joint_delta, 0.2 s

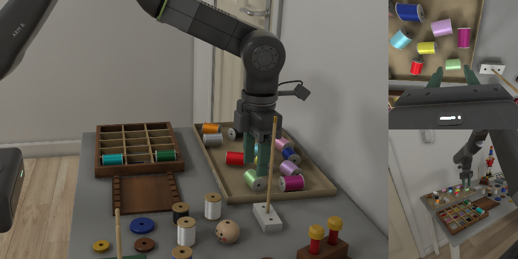R joints 12 54 60 0 66 -18, 661 -197 59, 1 0 -100, 10 -100 0, 51. Torso joints 349. Base. Camera 357 -985 471, 20 90 -38, 98 -22 1

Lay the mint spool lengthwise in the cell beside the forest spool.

R499511503500486500500 B500500500
